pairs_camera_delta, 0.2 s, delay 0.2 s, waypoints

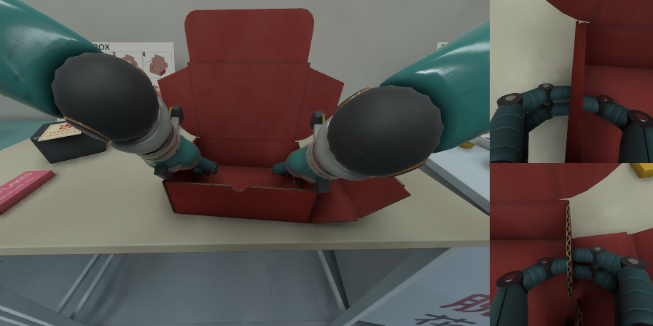R 116 23 366, 3 20 98, 100 3 -4, 0, tips 0 -8 128, 12 7 129, -12 7 130. L -120 20 368, -1 33 94, 100 7 -2, 4, tips 0 15 127, 12 -6 129, -12 -6 129. Base. Head 0 35. Camera 245, 0 -82 -57

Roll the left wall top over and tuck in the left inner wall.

R: position x=+0 y=+6 z=+4 rotation rx=+0.3 ry=+0.0 rz=-0.5 thumb thumb_x=+0 thumb_y=+10 thumb_z=-6 index index_x=+0 index_y=-9 index_z=-4 middle middle_x=+0 middle_y=-14 middle_z=-12 | L: position x=+0 y=+13 z=+9 rotation rx=-0.7 ry=+0.2 rz=+0.3 grip=-4 thumb thumb_x=+0 thumb_y=-6 thumb_z=-2 index index_x=+0 index_y=+5 index_z=-2 middle middle_x=+0 middle_y=+6 middle_z=-3 | base forward=+0 left=+0 turn_left=+0.0
